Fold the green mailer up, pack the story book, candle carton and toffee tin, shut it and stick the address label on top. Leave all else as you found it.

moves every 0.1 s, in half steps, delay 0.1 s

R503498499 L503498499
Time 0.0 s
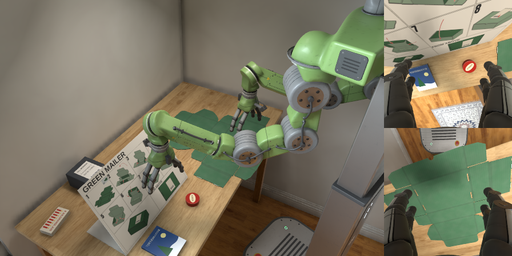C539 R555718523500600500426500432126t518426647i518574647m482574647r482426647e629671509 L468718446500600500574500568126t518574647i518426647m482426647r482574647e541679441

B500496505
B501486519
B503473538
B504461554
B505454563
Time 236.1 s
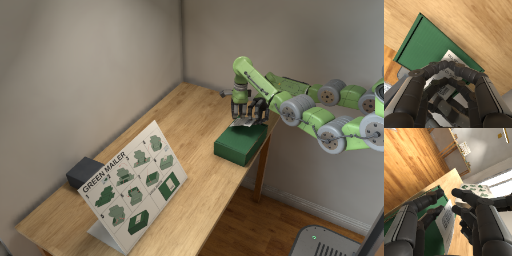C539 R568720532459528413443418500012t518486646i518514646m482514646r482486646e647685532 L548718540500600500492500600000t518506646i518494647m482494646r482507646e590665475

Li500504498
Lt500497499
L502498497
hold
R502506497498498496500 L502502497
R502518497494498491500 L502512497
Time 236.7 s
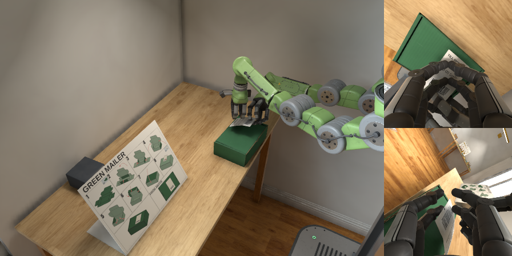C539 R568720532459528413443418500012t518486646i518514646m482514646r482486646e647685532 L548719540500600500492500600000t518506646i518494646m482494646r482507646e590665475

R501524496489498483500 L501520498
R502526497484498477500e478502519 L501524498t500498498e498502503
R502522497481500474500 L504522498m500504498r500496498
R502520497481500474500 L505524496
R499516497481500474500 L504522498
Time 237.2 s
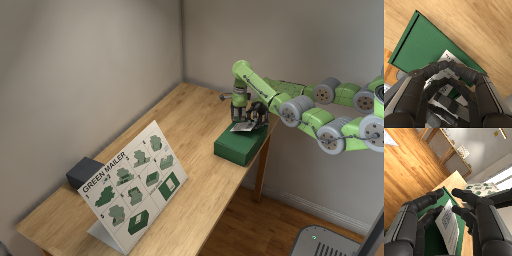C539 R568726532464524410431428508012t518486646i518514646m482514646r482486646e642685536 L548724540500600500492500600000t518507646i518494646m482494646r482507646e590667475

R498518499481500474500r500499500 L502524497
R498516499485500476500 L502524497
R498512499487500480500r500499500 L502524497m500503498
R498508499493500486500r500500501 L504524498r500497498
Rr500500501 L504522498
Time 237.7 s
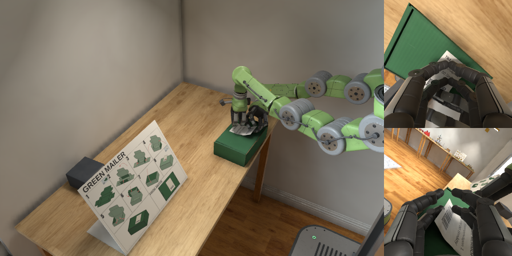C539 R568730532469517406417447518012t518486646i518514646m482514646r482485646e635680544 L549730540500600500492500600000t518507646i518494646m482494646r482507646e590670474

L505516496r500497499
R503496495 L502504497
hold
L501498496
hold
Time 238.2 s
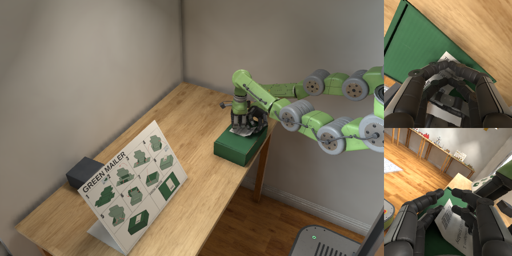C539 R567731533470517406416449518012t518486646i518514646m482514646r482485647e634680545 L549734540500600500492500600000t518507646i518494646m482494645r482507646e591671474

Rr500501499
R503496495
R504494493
hold
hold
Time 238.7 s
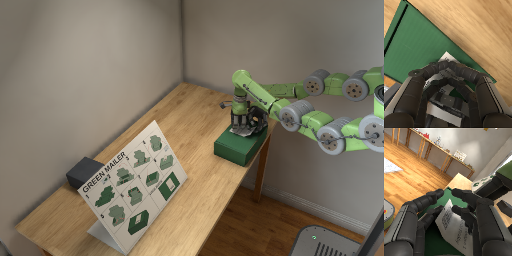C539 R567731532470517406416449518012t518486646i518514646m482514646r482486646e634680544 L549734540500600500492500600000t518507646i518494646m482494645r482507646e591671474

hold
hold
R501498496498500499500 L502506497
R501498496496500495500e496504502 L505514496
R501498496496500495500e495508504 L507518497e499504502
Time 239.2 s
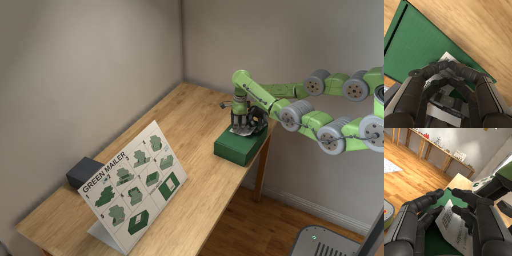C539 R567730532470516406416449519012t518486646i518514646m482514646r482486646e634680545 L549734540500600500492500600000t518507646i518494646m482494645r482507646e591672474

R502500497496500495500 L507516497
R502498497498500496500 L504512498
L502512497i500503499
Rr500498501 L503516495t500489495i500516492m500516492r500484492
L502520494t500480490i500528483m500528483r500472483
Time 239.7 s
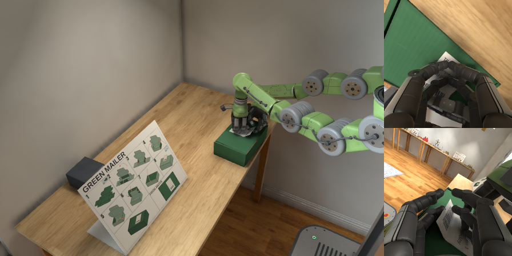C539 R567731532470515406414453520012t518486646i518514646m482514646r482488646e633680545 L550738541499600501492499600000t518507645i518494646m482494645r482507646e591673474

L502522494t501476486i500533477m500534477r500467477
Rr500496501 L503524492i500533478m500533478r500467478
R499498497r500496501
hold
Rr500496501
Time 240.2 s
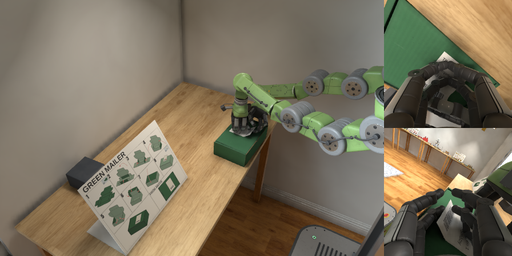C539 R567731532470515406414453520012t518486646i518514646m482514646r482487646e633680545 L550738541498600501492498600000t518504644i518495645m482496645r482505645e591673475

Rr500497501 Lt500477487i500534478m500533478
hold
Rr500501500
hold
hold
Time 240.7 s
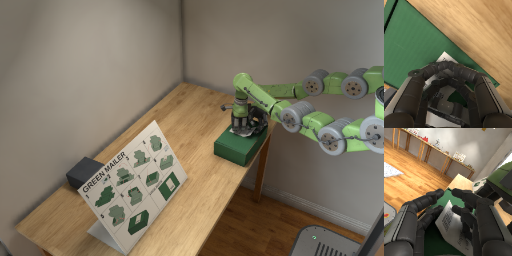C539 R567731532470515406414453520012t518486646i518514646m482514646r482483647e633680545 L550738541498600501492498600000t518504645i518495645m482496645r482505645e591673475

R502498497e508508491
R506498494e512516489
R507498493e516520486
R507498493 Le497510501
R508496491
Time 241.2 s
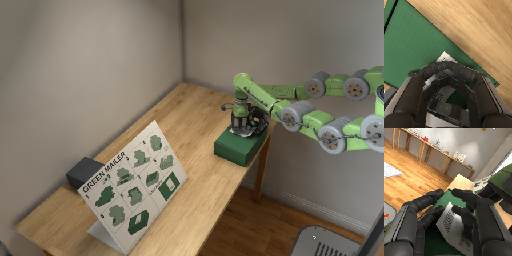C539 R568730532470515406414453520012t518486646i518514646m482514646r482485647e635683544 L550738541498600501493498600000t518504645i518495645m482496645r482505645e591672475

R510496492e516518486
hold
hold
hold
hold
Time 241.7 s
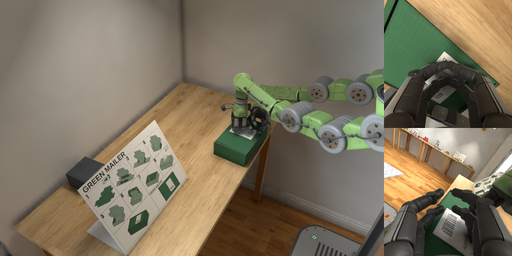C539 R570730530470515406414453520012t518486646i518514646m482514646r482485647e638686541 L550738541498600501493498600000t518504645i518495645m482496645r482505645e591673475

hold
hold
R508480498t500493500i500506500m500506500r500495499 L502516489
R520462499502502501500t500496500i500504500m500503500r500498499e535518475 L502508489i500534478m500533479r500467479e497506498
R535450501505510503500t500492500i500508500m500508500r500493500 L504496491t500486492i500524487m500523487r500477487
R548450503509516508500t500490500i500511500m500511500r500489500 L504482491498502496500t500502499i500503497m500502497r500497497
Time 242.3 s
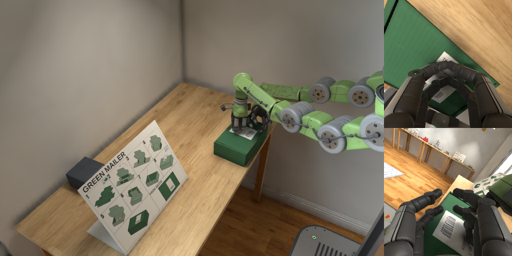C539 R572726531470515406414453520020t518481646i518518646m482518646r482482646e641687539 L550738541499600501493499600000t518504645i518495645m482496645r482506645e591673475

R559452505513524513500t500485500i500516500m500516500r500484500 L504472493499516497500t500514501i500487501m500486501r500512501
R561458509516530515500t500485500i500516500m500516500r500484500 L502468497500534500500t500514501i500485501m500485501r500514501
R562462511516534515500 L506478499500548500500m500487502
R561464513515534517500 L506486502500556500500
R561466513517534518500i500502500 L505494503500556500500
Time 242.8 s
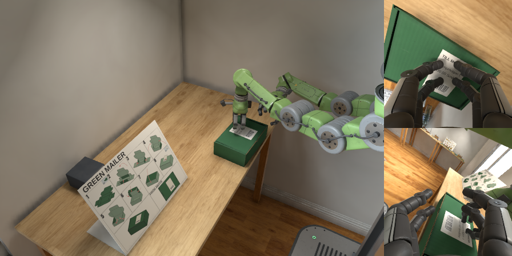C539 R584715534447523418425442532057t518463646i518536646m482536646r482464646e663696523 L550733541500600500513500599020t518518646i518482646m482483646r482518646e591671475

R558468514518532516500 L505502503500550500500
R555470512516530515500 L504508501500538500500
R549472508515528514500 L504516501502528501500
R531482504509518508500 L503520499502516501500
L501524498
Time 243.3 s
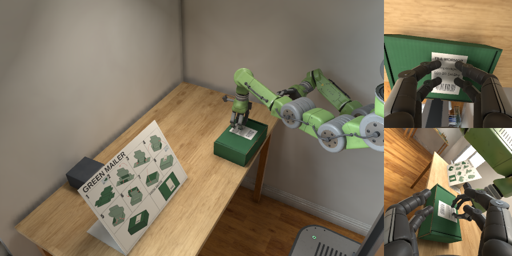C539 R598708538423524441445427541060t518462646i518538646m482538646r482462646e679700506 L551734542500600500550500586024t518520646i518480646m482480647r482520646e592670476

L499524497
L499524497
L501520496
L502522494t501501501i500500501
hold
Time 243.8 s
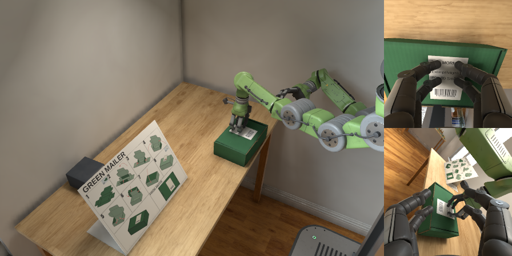C539 R600707539421524443447426541060t518462646i518538646m482538646r482462646e680700504 L551737543499600501553500585023t518519646i518480646m482480646r482520646e592671476

Lt501502501
L502512494
L502500494r500500501
L503486495
L504474493t500502501i500500501
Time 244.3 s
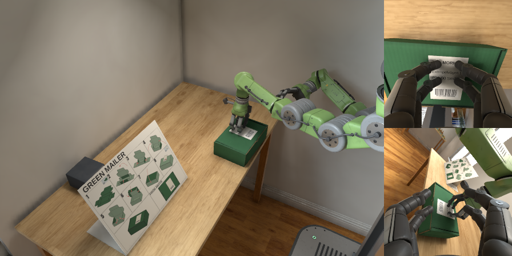C539 R599707539422524443447426541060t518462646i518538646m482538646r482462646e680700504 L551737542499600501553500585023t519519646i518480646m482480647r482520646e592671476

L514466485
L527470477t499500500
L540482468t500499500
L543494466
L538508470
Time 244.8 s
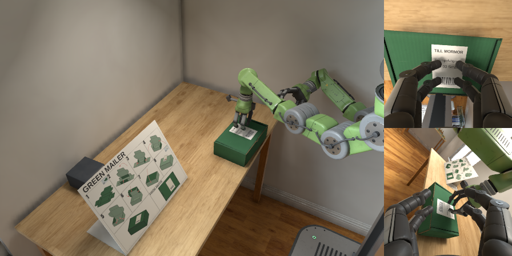C539 R600707539422524443447426541060t518462646i518538646m482538646r482462646e680700504 L556731539499600501553500585025t518521647i518480647m482480647r482520647e595674472

L527518480
L515524488
L506528494
L501528496
L499524497
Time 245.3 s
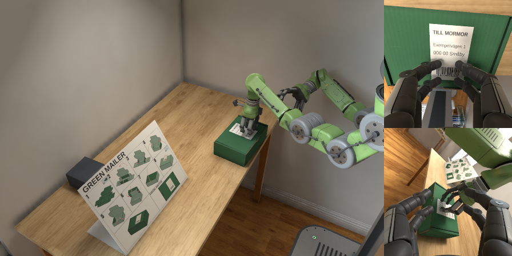C539 R599707539422524443447426541060t518462646i518538646m482538646r482462646e680700504 L562736535499600500553500585024t519520647i518480647m482480647r482520647e599681467

L499520497
L501522496i500499500
L501524496t500501500
hold
Lr500501500
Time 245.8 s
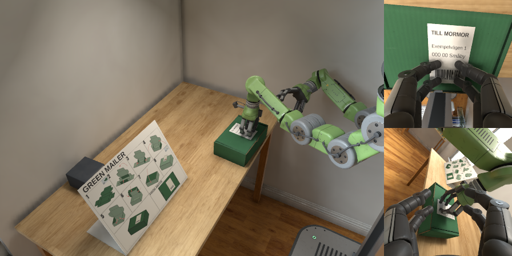C539 R600707538421524443447426541060t518462646i518538646m482538646r482462646e680700504 L562738535499600501552499585024t519519646i518480646m482480646r482519647e599681467

L502520494
L502510494i500500501
L501496496
L501482496
L501468496t499501501
L503472495
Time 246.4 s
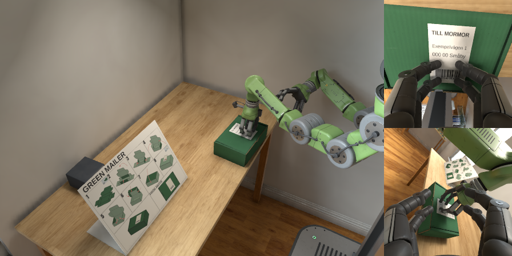C539 R599707539422524443447426541060t518462646i518538646m482538646r482462646e680700504 L562737535500600500553500585025t519520647i518480647m482480647r482520647e599681467

hold
L502498497t500499500
hold
hold
hold
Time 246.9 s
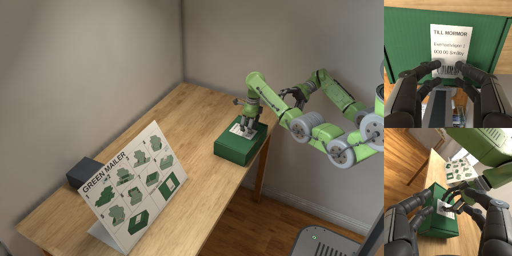C539 R600707539421524443447426541060t518462646i518538646m482538646r482462646e680700504 L562733535500600500553500585025t518520647i518480647m482480647r482520647e599679467

R499500497
R499500497 L499500497
hold
hold
hold
L496466488t500505500i500496500m500495500r500505500
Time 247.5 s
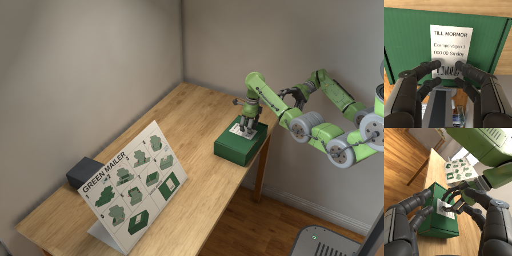C539 R599707539422524443447426541060t518462646i518538646m482538646r482462646e680700504 L562734535500600500553500585025t518520647i518480647m482480647r482520647e599679467

L488436475t500511500i500490500m500490500r500510500
L471432450t500515500i500485500m500485500r500515500
L456452424t500513499i500486500m500486500r500514500
L447464409
L444466406
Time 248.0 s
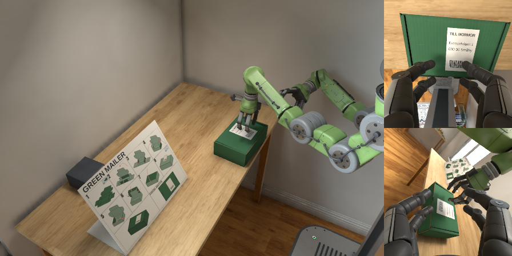C539 R599707539422524443447426541060t518462646i518538646m482538646r482462646e680700504 L556723526499600501553500585052t518535647i518467647m482467647r482533647e598676462

L444466406498500499500
L446468410
L452472419
L461476432
L475484458
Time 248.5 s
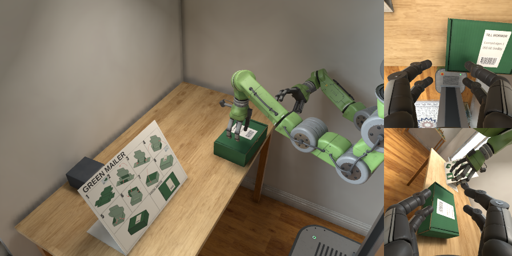C539 R599707539422524443447426541060t518462646i518538646m482538646r482462646e680700504 L543715504500600501553499585060t518538646i518462647m482462647r482538647e594673450

hold
hold
hold
hold
hold
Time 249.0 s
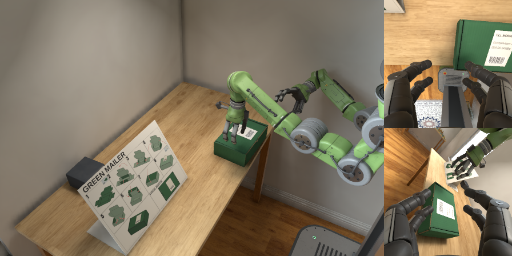C539 R599707539422524443447426541060t518462646i518538646m482538646r482462646e680700504 L539713499500600500553500585060t518538646i518462647m482462647r482538647e593672447

hold
hold
hold
hold
hold
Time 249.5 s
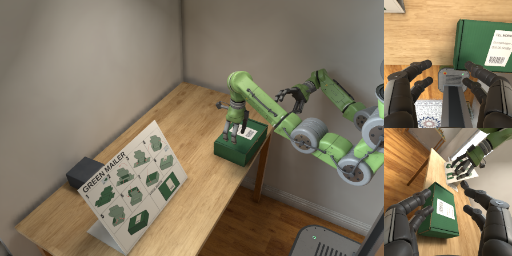C539 R599707539422524443447426541060t518462646i518538646m482538646r482462646e680700504 L539713499500600500553500585060t518538646i518462647m482462647r482538647e593672447

hold
hold
hold
hold
hold
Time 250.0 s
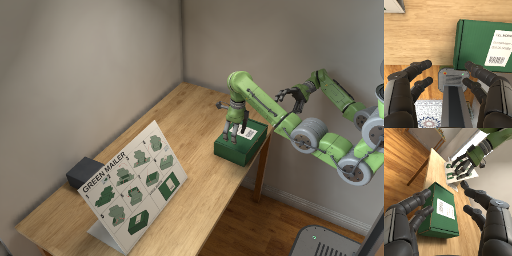C539 R599707539422524443447426541060t518462646i518538646m482538646r482462646e680700504 L539713499500600500553500585060t518538646i518462647m482462647r482538647e593672447

done
